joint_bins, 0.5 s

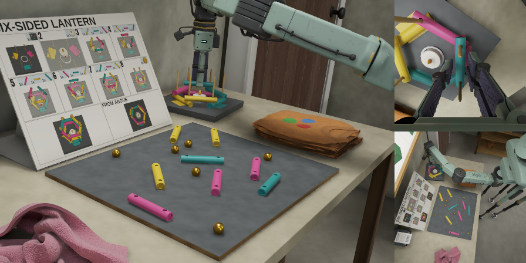R joints -8 106 98 66 72 89 -81, 798 -272 69, 0 0 -100, 40 -92 0, 25. Torso joints 601. Base. Camera 312 1091 415, 31 -89 -33, -93 -36 8

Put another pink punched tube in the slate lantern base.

130 141 120 118 120 144 134 69 128 128 128 128
